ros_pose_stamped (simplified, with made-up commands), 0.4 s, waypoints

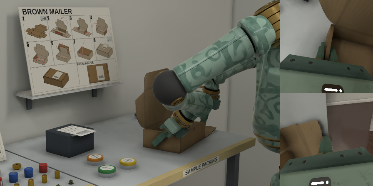R 416 -261 817, 22 -5 -97, -10 -99 3, 0. L 453 90 828, 69 -3 -72, -3 -100 0, 14. Base. Camera -176 1432 1280, 45 -87 -19, -89 -46 1
right_pose: {position: {x: 0.4162, y: -0.2611, z: 0.8171}, orientation: {x: 0.992, y: -0.050, z: 0.114, w: 0.019}}
right_gripper: {position: 0.0000}
left_pose: {position: {x: 0.4533, y: 0.0905, z: 0.8277}, orientation: {x: 0.927, y: -0.014, z: 0.374, w: 0.008}}
left_gripper: {position: 0.0139}
base: {forward: 0.0000, left: 0.0000, turn_left: 0.000}

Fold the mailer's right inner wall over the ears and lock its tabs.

right_pose: {position: {x: 0.4206, y: -0.2578, z: 0.8317}, orientation: {x: 0.998, y: -0.050, z: 0.046, w: 0.012}}
left_pose: {position: {x: 0.4555, y: 0.0919, z: 0.8165}, orientation: {x: 0.921, y: -0.011, z: 0.389, w: 0.003}}
base: {forward: 0.0000, left: -0.0001, turn_left: 0.000}
